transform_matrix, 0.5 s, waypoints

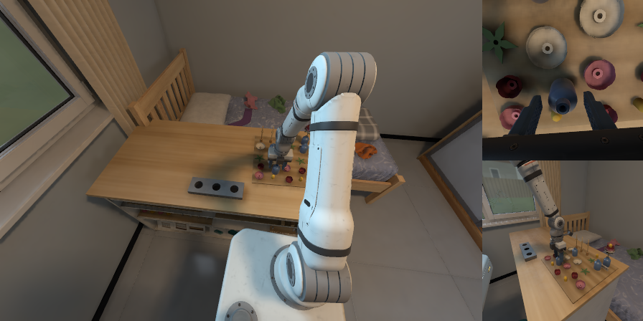R 521 68 58, 0 -1 -100, 6 -100 1, 57. Base. Camera -2 163 757, 60 11 -79, 17 -98 0
matrix: 0.998 0.059 0.003 0.521 0.059 -0.998 -0.006 0.068 0.003 0.006 -1.000 0.058; gripper: 0.057
base: 0.000 0.000 0.000

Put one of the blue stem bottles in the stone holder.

matrix: 0.998 0.059 0.003 0.521 0.059 -0.998 -0.006 0.068 0.003 0.006 -1.000 0.050; gripper: 0.000
